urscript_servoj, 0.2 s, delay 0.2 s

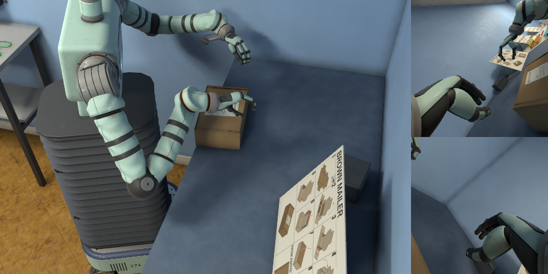R joints 18 37 -28 134 11 -80 72, 478 -170 165, 59 4 -81, 81 6 59, 30, tips 13 18 105, 18 60 106, 3 60 105. L joints 27 39 -18 103 104 -48 -32, 515 113 155, 31 -56 -77, -38 67 -64, 14, tips 13 -26 105, 17 -53 106, 3 -53 105. Torso joints 261. Base. Camera 276 -1290 1173, 4 71 -70, 99 -10 -4
servoj([0.3079, 0.6482, -0.4960, 2.3454, 0.1924, -1.3932, 1.2622]) # right
rq_move(160) # right
set_thumb([0.013, 0.018, 0.105]) # right
set_index([0.018, 0.060, 0.106]) # right
set_middle([0.003, 0.060, 0.105]) # right
servoj([0.4748, 0.6864, -0.3174, 1.7967, 1.8195, -0.8432, -0.5635]) # left
rq_move(209) # left
set_thumb([0.013, -0.026, 0.105]) # left
set_index([0.017, -0.053, 0.106]) # left
set_middle([0.003, -0.053, 0.105]) # left
set_torso([0.261])
set_base([0.000, 0.000, 0.0000])

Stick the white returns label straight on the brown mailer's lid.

servoj([0.3508, 0.4904, -0.6706, 2.3054, 0.0656, -1.4350, 1.2540]) # right
set_thumb([0.012, 0.017, 0.105]) # right
servoj([0.4742, 0.6852, -0.3181, 1.7950, 1.8191, -0.8431, -0.5652]) # left
rq_move(210) # left
set_thumb([0.013, -0.025, 0.105]) # left
set_middle([0.004, -0.053, 0.105]) # left
set_base([0.000, 0.000, 0.0002])
